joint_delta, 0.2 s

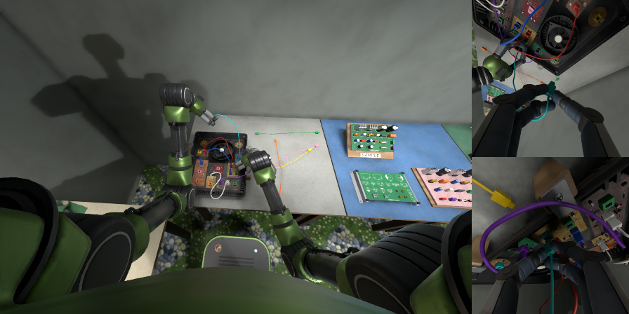R joints -25 0 110 -13 -68 -109, 518 22 62, 18 54 -82, -85 51 15, 0, tips 0 -11 147, 12 9 144, -12 -3 138. L joints 0 24 116 4 -97 -133, 617 137 267, 17 -52 -84, 85 51 -15, 0, tips 0 10 147, 12 -11 144, -12 1 138. Torso joints 611. Base. Camera 102 5 802, 52 3 -85, 6 -100 0

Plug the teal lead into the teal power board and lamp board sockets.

R483498494463495546500t500520491i500476486m500497499 Lt500479491i500524487m500504498 B500500500
